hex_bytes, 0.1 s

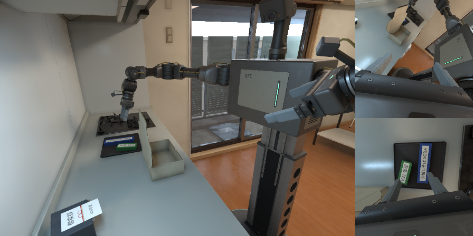R -353 371 1037, -25 94 -22, -51 6 86, 69. L 250 120 398, -38 50 78, 74 -33 58, 110. Base. Camera 557, -1 35 94, 100 3 0

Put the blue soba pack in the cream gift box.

80A8828ED7927A78A45F4800800800800800800000800800800
